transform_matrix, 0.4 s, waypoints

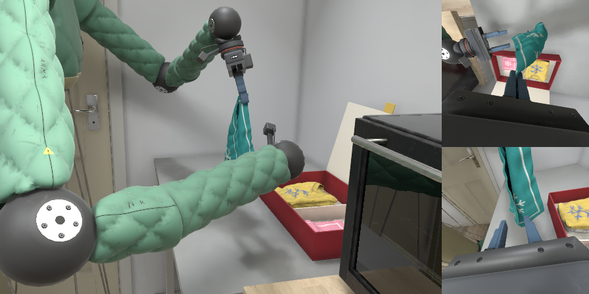R 560 -164 180, -6 92 -39, 100 7 0, 35. L 586 -81 353, 19 -29 -94, 34 91 -21, 2. Base. Camera 199 -1071 506, 30 92 -26, 95 -31 1
right matrix: -0.028 0.998 -0.060 0.560 0.387 0.067 0.920 -0.164 0.922 0.003 -0.388 0.180; gripper: 0.035
left matrix: -0.920 0.344 0.188 0.586 0.284 0.915 -0.287 -0.081 -0.271 -0.211 -0.939 0.353; gripper: 0.002
base: 0.000 0.000 0.000

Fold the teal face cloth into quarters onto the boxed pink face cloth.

right matrix: -0.033 0.997 -0.075 0.558 0.378 0.082 0.922 -0.143 0.925 0.002 -0.380 0.172
left matrix: -0.920 0.345 0.188 0.586 0.284 0.915 -0.287 -0.081 -0.271 -0.211 -0.939 0.353; gripper: 0.003
